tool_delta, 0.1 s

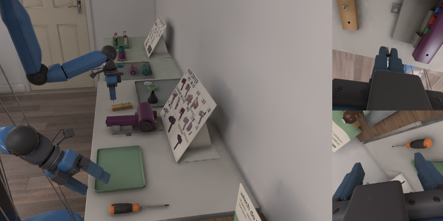R -198 588 626, 69 72 10, -72 65 24, 94. L -260 670 1330, 1 100 0, 22 0 -97, 8. Base. Camera 802, 0 49 87, 100 -1 0

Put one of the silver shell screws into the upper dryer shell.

R500500500 L493552496499499506492 B500500500
